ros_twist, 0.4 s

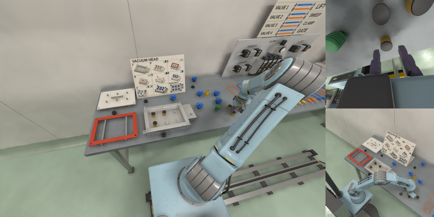R 395 -414 54, 0 0 -100, -22 -98 0, 39. Base. Camera 16 168 625, 65 -14 -75, -21 -98 0

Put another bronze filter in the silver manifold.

twist: {linear: {x: 0.000, y: -0.001, z: -0.065}, angular: {x: -0.02, y: -0.02, z: 0.00}}
gripper: {position: 0.039}
cmd_vel: {linear: {x: 0.000, y: 0.000}, angular: {z: 0.000}}
